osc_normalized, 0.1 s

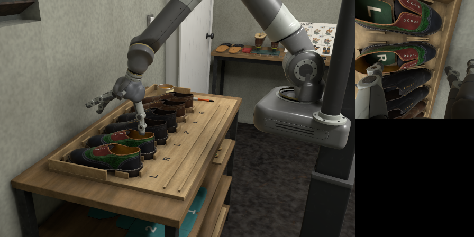R 633 242 144, 32 7 -94, 92 19 33, 152, tips 0 -93 176, 30 124 157, 0 90 178, -30 125 157. Base. Camera -134 1151 641, 46 -80 -39, -86 -50 2

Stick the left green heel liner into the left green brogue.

[0.024, -0.108, 0.045, -0.005, 0.049, 0.000, -1.00, 0.000, 0.000, 0.000, 0.000, 0.000, 0.000, 0.000, 0.000, 0.000, 0.000, 0.000, 0.000, 0.000, 0.000, 0.000]
